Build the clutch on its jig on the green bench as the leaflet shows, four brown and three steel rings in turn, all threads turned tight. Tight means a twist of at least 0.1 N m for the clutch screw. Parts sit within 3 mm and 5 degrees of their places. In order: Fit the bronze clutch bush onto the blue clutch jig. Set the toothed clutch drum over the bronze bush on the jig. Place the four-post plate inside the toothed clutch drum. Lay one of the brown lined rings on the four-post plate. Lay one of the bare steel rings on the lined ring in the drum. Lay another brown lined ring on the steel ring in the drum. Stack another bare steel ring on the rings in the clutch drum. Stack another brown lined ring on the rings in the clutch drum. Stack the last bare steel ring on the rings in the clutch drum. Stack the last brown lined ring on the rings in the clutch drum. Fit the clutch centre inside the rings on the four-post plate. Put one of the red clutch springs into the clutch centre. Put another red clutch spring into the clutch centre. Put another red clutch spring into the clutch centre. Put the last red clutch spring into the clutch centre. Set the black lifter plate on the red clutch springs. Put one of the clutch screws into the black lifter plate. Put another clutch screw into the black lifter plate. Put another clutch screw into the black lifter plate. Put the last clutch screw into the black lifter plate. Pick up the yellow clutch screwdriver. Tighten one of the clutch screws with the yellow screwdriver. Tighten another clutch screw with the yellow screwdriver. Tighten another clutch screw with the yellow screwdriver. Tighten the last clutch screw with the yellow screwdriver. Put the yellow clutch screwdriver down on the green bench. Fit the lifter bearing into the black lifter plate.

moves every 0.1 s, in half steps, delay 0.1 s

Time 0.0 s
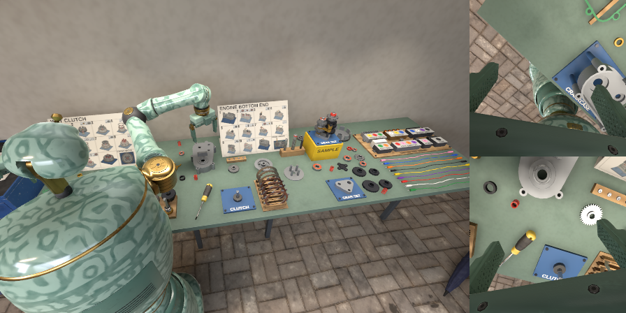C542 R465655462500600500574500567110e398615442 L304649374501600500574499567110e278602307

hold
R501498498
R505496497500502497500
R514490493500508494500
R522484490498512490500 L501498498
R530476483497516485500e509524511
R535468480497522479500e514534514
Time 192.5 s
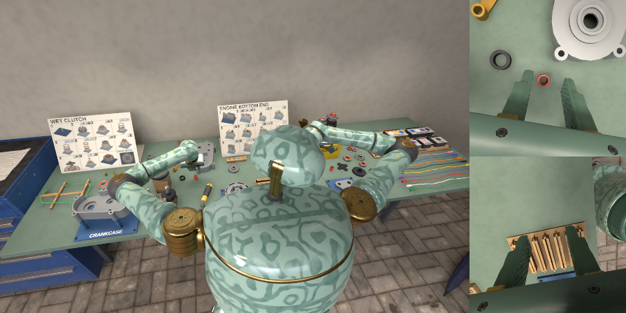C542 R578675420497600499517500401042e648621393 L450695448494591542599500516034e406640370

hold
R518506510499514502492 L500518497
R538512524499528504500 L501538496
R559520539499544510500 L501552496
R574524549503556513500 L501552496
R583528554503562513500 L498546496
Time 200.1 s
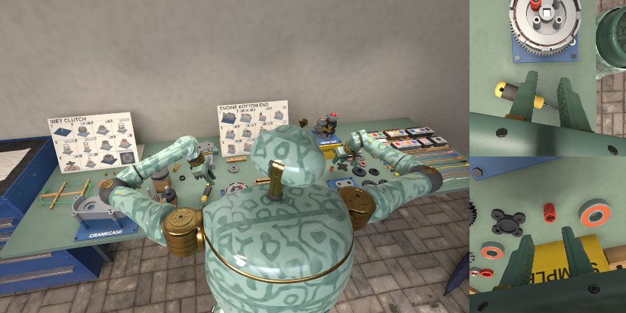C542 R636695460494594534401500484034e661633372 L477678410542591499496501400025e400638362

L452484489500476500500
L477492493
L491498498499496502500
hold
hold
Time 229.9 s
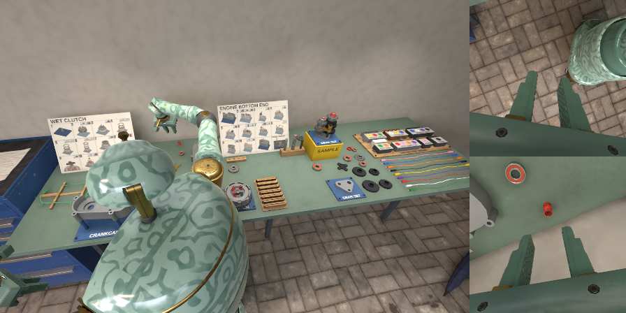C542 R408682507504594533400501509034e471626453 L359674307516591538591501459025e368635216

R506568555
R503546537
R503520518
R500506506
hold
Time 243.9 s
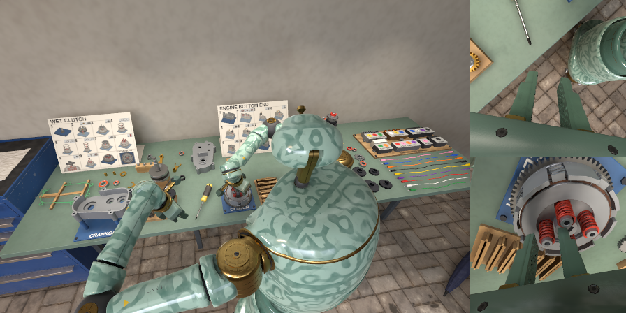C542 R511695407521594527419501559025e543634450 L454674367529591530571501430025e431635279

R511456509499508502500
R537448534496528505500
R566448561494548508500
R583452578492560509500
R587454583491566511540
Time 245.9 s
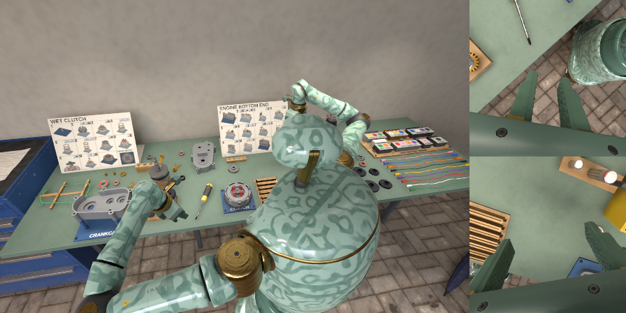C542 R573656473500600500572500569083e638628451 L454674367529591530571501430025e431635279

hold
B500500498
B502503489
B506507472
B510512455
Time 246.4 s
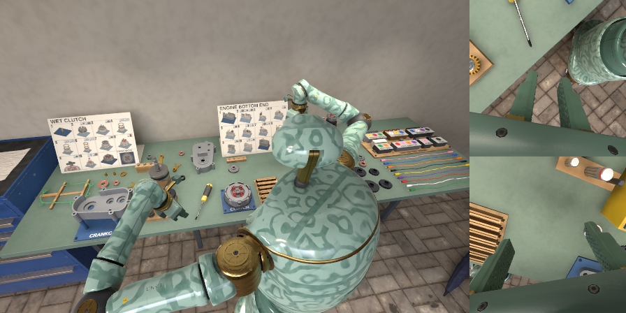C542 R576656473500600500574500567083e638628450 L454674369529591529570501428025e430635280

B513515441
B515516435
B515516434
B513515442
B510512455
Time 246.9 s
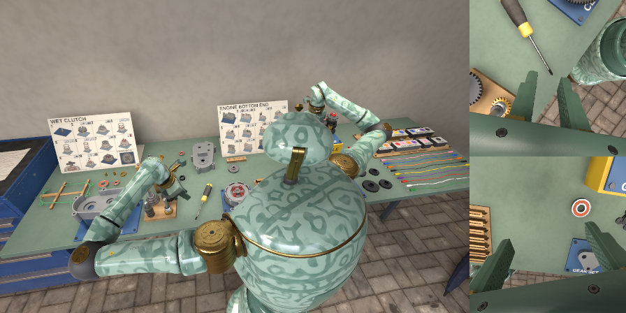C542 R595656467500600500587500550083e651628432 L454674391535591522553500415025e413635308

B506507472
hold
hold
hold
hold
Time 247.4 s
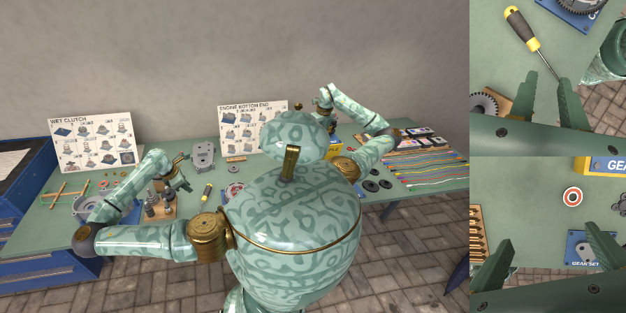C542 R601656464500600500590500544083e655628423 L455674398537591520547501412025e407635321

hold
hold
hold
R516512500
R536528501
R563548503
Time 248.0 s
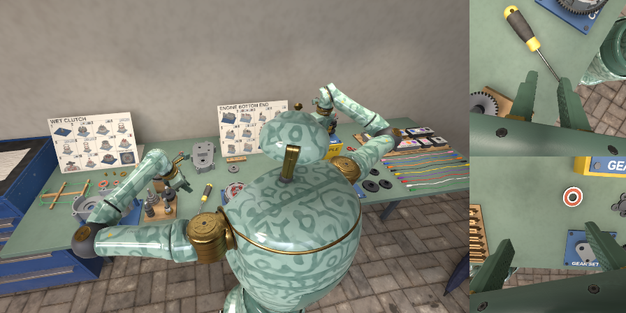C542 R601657464500600500590500544083e655628423 L455674398537591520547501412025e407635321

R581562506
R591572506
R593572508
R594574506
R594574506
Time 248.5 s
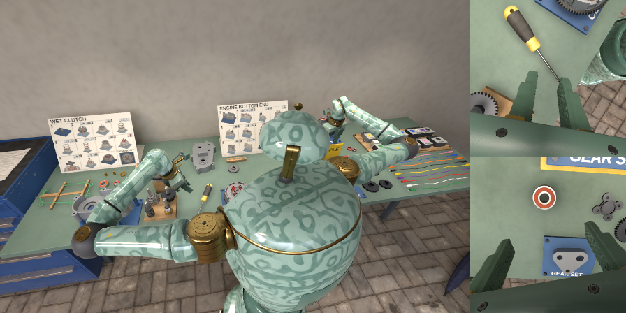C542 R621673466500600499590501544083e664630408 L455674398537591520547501412025e407635321

R594574506e514508462
R594574506e510510469
R591572506e507512480
R584566506501500498500e504508485
R564548504
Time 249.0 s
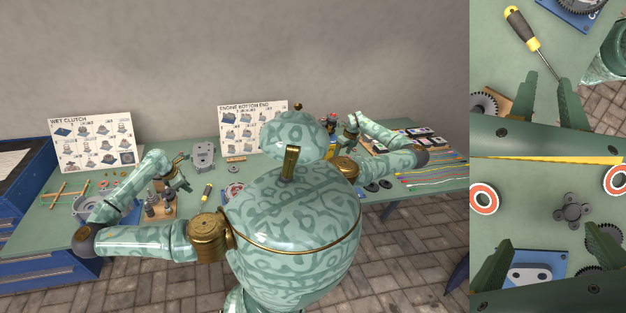C542 R645692468499600499590501544083e667631399 L455674398537591520547501412025e407635321

R543532502
R520516501
R507504501
hold
hold
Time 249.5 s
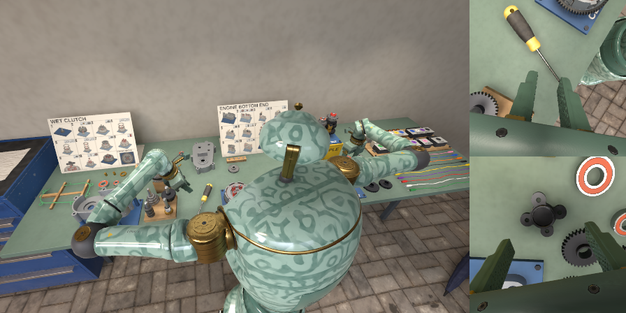C542 R655700469500600500590500544083e667632398 L455674398537591520547501412025e407635321

R493518505
R489540507
R488552508500498500500
R491550508
R493544505
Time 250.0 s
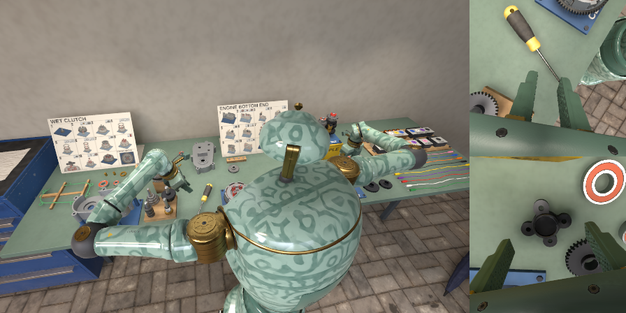C542 R654707470500600500590500544083e667633401 L455674398537591520547501412025e407635321

R499534502
R501518498
R501504498501500498460
R498498499500500500460
R500498500500500500460
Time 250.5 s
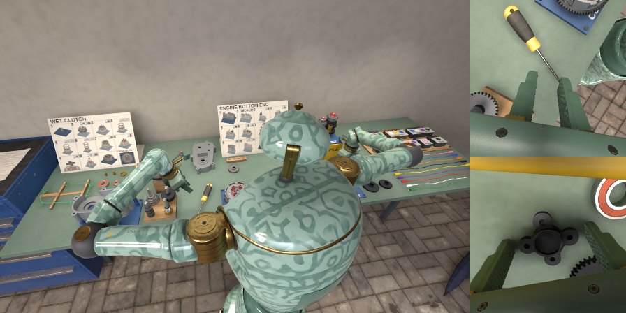C542 R653714471500600500590500544075e666633403 L455674398537591520547501412025e407635321

R500500500500500500490
R500500500500500500490
R498498499500500500490
R500494500
R501474498
R501448498
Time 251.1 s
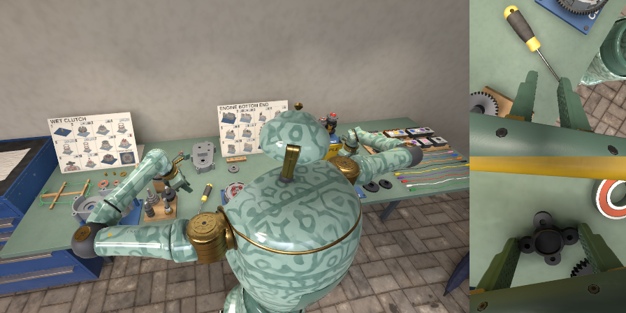C542 R653714471500600500590500544068e666633403 L455674398537591520547501412025e407635321

R500412497
R498384499e507494480
R498370499
R493368499499498502500
R474372499499492502500
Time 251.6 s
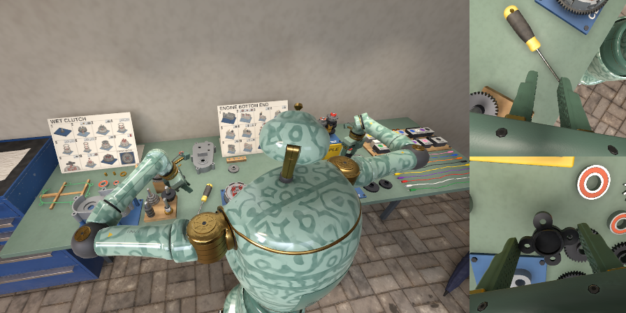C542 R653691471500600501589499545068e667631399 L455674398537591520547501412025e407635321

R450380500500484500500
R418408501500472500500
R391438502500462500500e483502548
R372466502499456502500
R367486503499454502500
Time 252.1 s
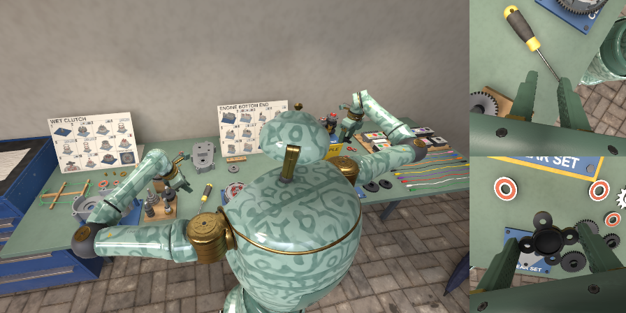C542 R637665470500600501580499561068e665627405 L455674398537591520547501412025e407635321

R365498502499454502500
R365500502500454500500
R364498498500454500500
R363500492499452502500
R365500483500450503500
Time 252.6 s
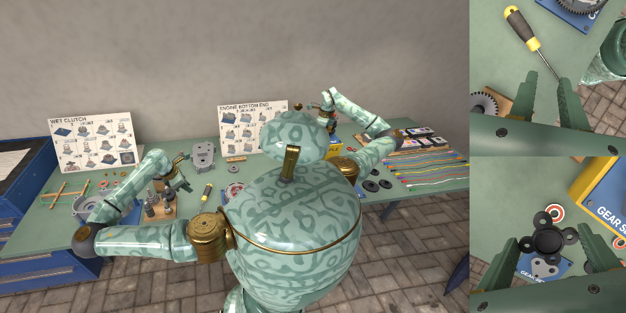C542 R603663470501600500549500587068e655630424 L455674398536591520547501412025e407635321

R367498475500450503500e427502572
R369498466502450501500e423498566
R371498457500450500500
R373500448499450502500
R377500441499450502500
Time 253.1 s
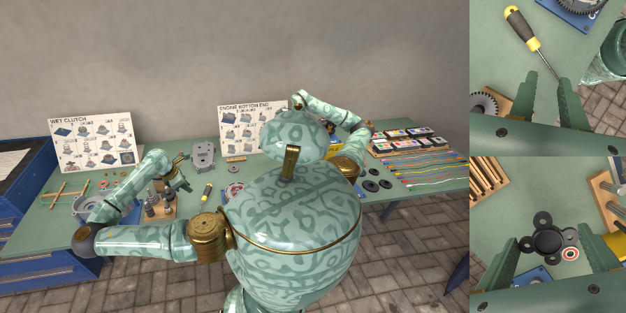C542 R570663463500600500507500600068e636630442 L455674398536591520547501412025e407635321

R382500432499452502500
R387500423499452502500
R392500417499452502500
R397500414500452500500
R399498409500452500500
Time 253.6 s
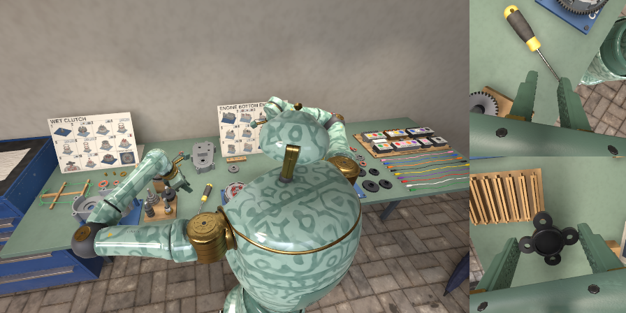C542 R540663445500600500464500593068e609631453 L455674398536591520547501412025e407635321

R400498408499454502500
R400502405499454502500
R403508408499454502500
R412532415499458502500
R426564433499466502500
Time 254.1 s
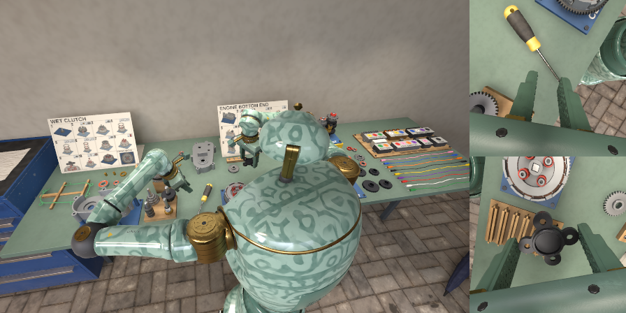C542 R515664422500600500429501571068e577629454 L455674398536591520547501412025e407635321

R455598460499478502500
R482612485
R498596496
R503568500502500501500
R501534498
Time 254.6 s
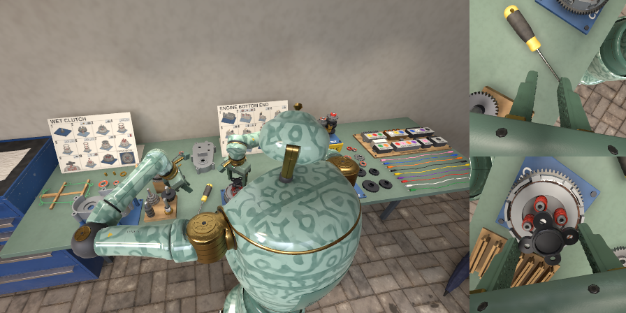C542 R505685412500600498418501558068e566643450 L455674398537591520547501412025e407635321

hold
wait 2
R500500500
R500502497500502500500
R500506494501504498500
R499506492
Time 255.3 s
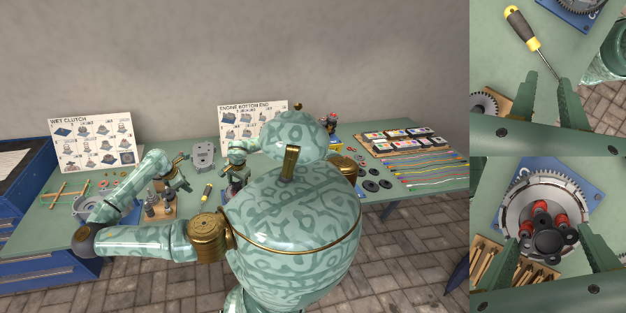C542 R505690411499600499418500558068e567645450 L455674398537591520547501412025e407635321

R500506494
R501508496
R501510498
R501510498
hold
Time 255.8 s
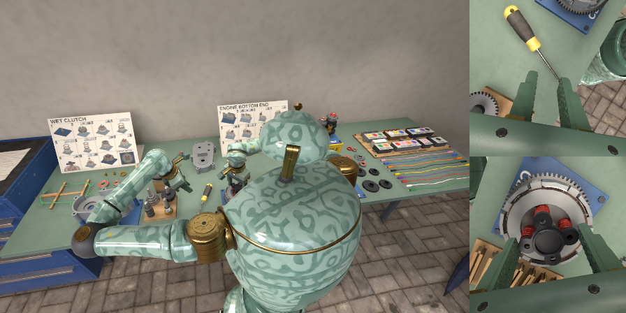C542 R504692410500600500419500559068e566647449 L455674398537591520547501412025e407635321

R500502500
R500500500
hold
R500500500502502501500
hold
hold
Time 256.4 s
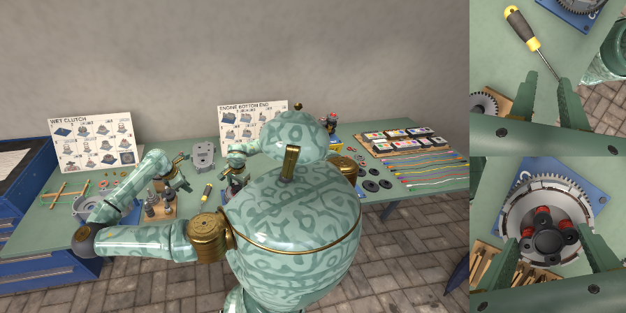C542 R504693410500600500419500559068e566647449 L455674398537591520547501412025e407635321

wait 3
R501500498
R501500498500500500510
R501500498500500500509
hold
hold
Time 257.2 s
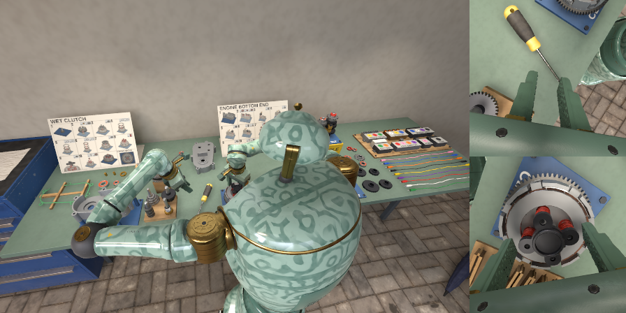C542 R504693410500600500420500560077e566648449 L455674398537591520547501412025e407635321

R500494500
R500476500e496492502
R498458509500502500500e497480503
R494458545500514500500
R488472586500528500500
R484486612500536500500
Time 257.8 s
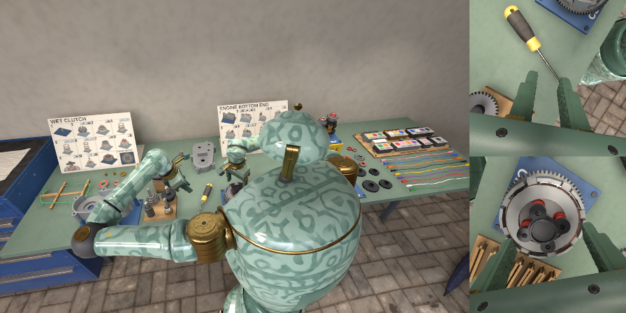C542 R504687414500600500422500562077e566644450 L455674398537591520547501412025e407635321

R482494621500538500460
R482498624500540500460
R481498625502540501460
R481498625502540501471
R482498624503538500500
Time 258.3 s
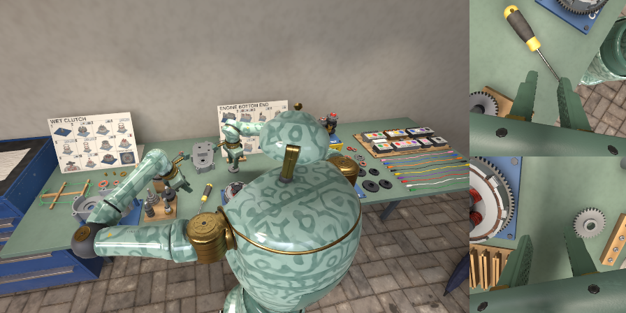C542 R499686445500600499447501585037e571640452 L455674398537591520547501412025e407635321

R481498625503538500500
R480504619502538501500
R485532595502532501500
R490558568503522500500
R495564537504512501500
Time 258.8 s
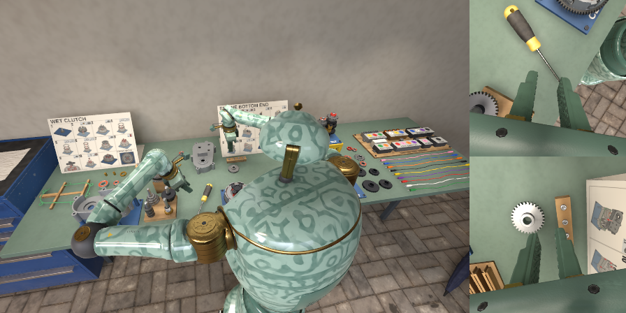C542 R494688475500600498478502597019e561637449 L455674398536591520547501412025e407635321

R497552513
R499530502
hold
hold
hold
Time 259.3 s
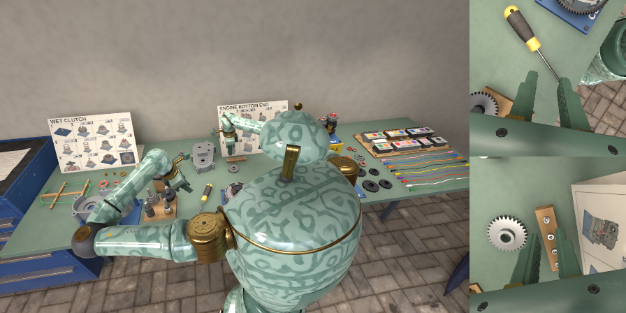C542 R493699479500600500483500599019e558643446 L455674398537591520547501412025e407635321

R498514499
R497530500
R496544499
R494546500
R496540499
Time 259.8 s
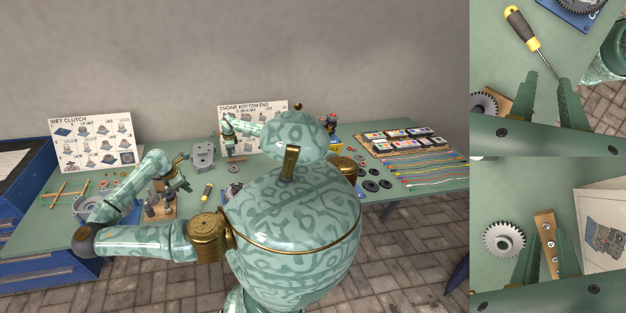C542 R492704479500600500483500599019e556646445 L455674398537591520547501412025e407635321

R498526499
R501514498
R501504498500500500481
hold
hold
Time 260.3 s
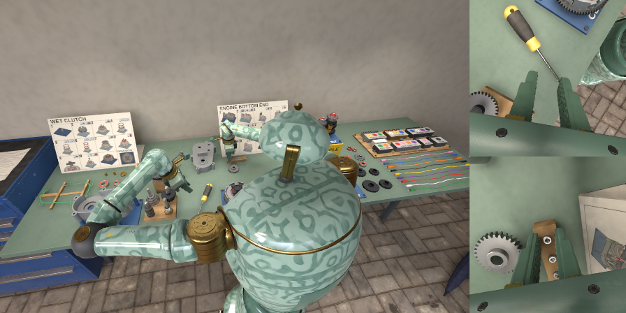C542 R491711479500600500483500599010e554649443 L455674398537591520547501412025e407635321

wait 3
R502496501
R500476500
R500450500
R500414497
R502392488500496500500
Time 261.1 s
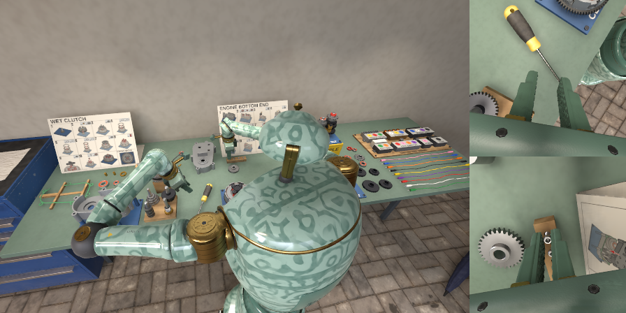C542 R491706479500600500483500599009e555646444 L455674398537591520547500412025e407635321

R505394457498486499500
R509416421498474499500
R512452393498464499500
R515484377497458500500
R516500369496456499500
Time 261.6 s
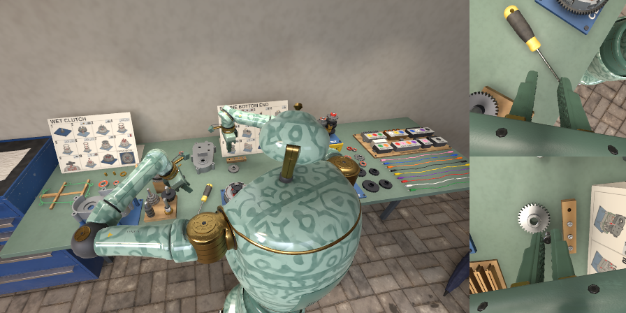C542 R493684466500600501467499594009e564635450 L455674398537591520547501412025e407635321

R515502367497454497500
R514502368498454499500
R515502367497454500500
R516502372496456499500
R514504381497460497500
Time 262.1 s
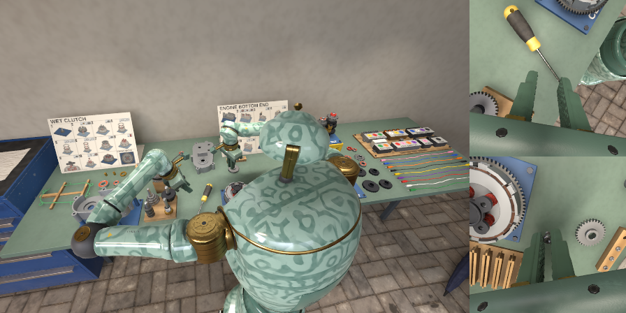C542 R497683432500600500433499574009e568638451 L455674398537591520547500412025e407635321

R508514416498472499500
R505524454497484500500
R503520481
R502508494500498500500
hold
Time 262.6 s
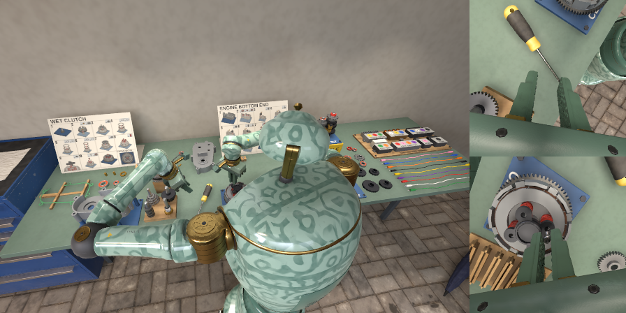C542 R500687414500600499418501558009e564641449 L455674398537591520547500412025e407635321

hold
R500500500
R498504499500502500500
R498508499501504498500
R498508499
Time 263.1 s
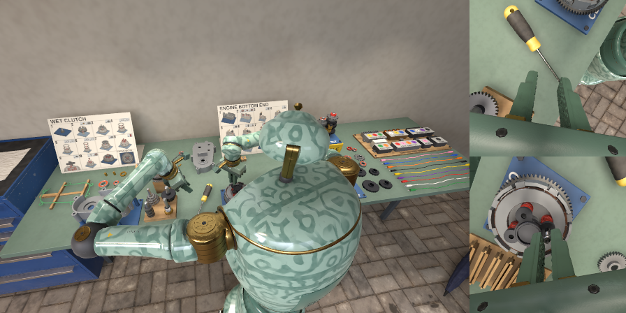C542 R500687414500600499419501558009e563641449 L455674398537591520547501412025e407635321

R500508500
R501510498
R501510498
R501510498
R500508500
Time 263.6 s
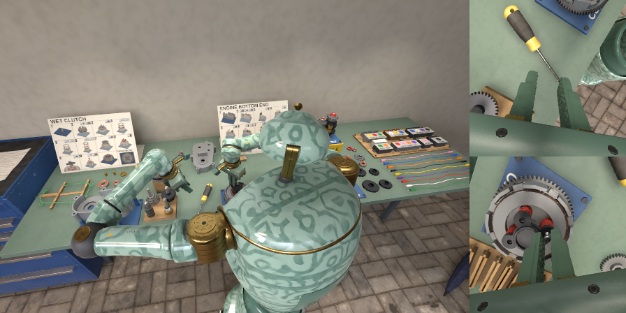C542 R500690414501600500419501559009e563642449 L455674398537591520547501412025e407635321

hold
hold
hold
R500498500500500500510
R500500500500500500509
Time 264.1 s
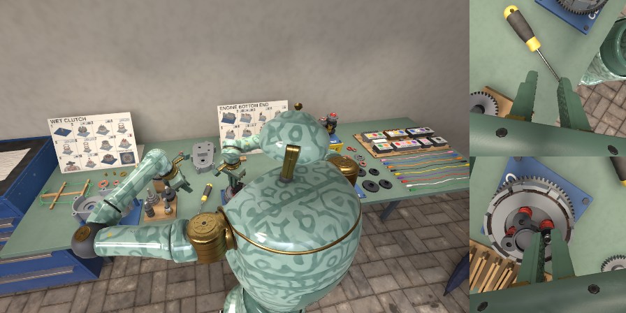C542 R500691414501600500419501559012e563643449 L455674398537591520547501412025e407635321

hold
hold
R500488500
R500466500
R501458524502512501500
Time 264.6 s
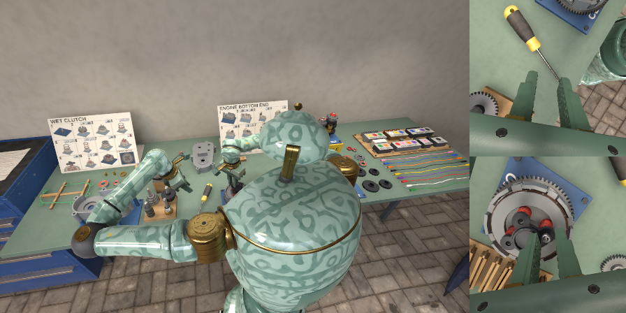C542 R499689414501600500419501559018e563643449 L455674398537591520547501412025e407635321

R501468564502530501500
R502482601500546500500
R500492618499552502500
R500496621502554501500
R501498623502554501500
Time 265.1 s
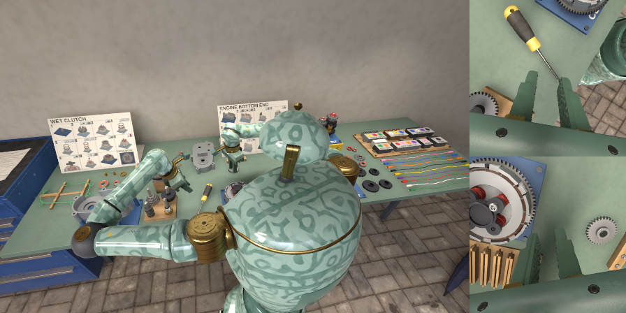C542 R499684435501600499443501582018e569638451 L455674398537591520547501412025e407635321

R499498622502554501500
R499498622502554501500
R501500623502554501500
R501502623503554500500
R500522602503546500500
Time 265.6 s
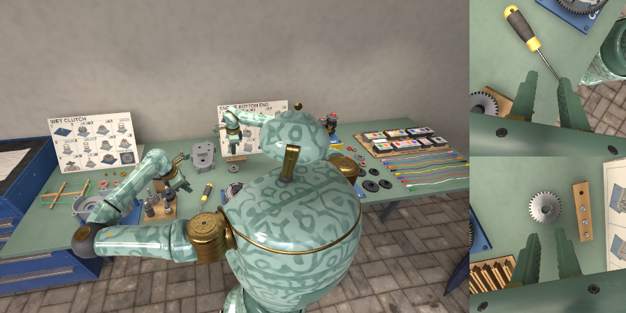C542 R499684467500600499488502599018e570636452 L455674398537591520547501412025e407635321

R499558570504532501500
R500576537504518501500
R500566516
R500540503
R500518497
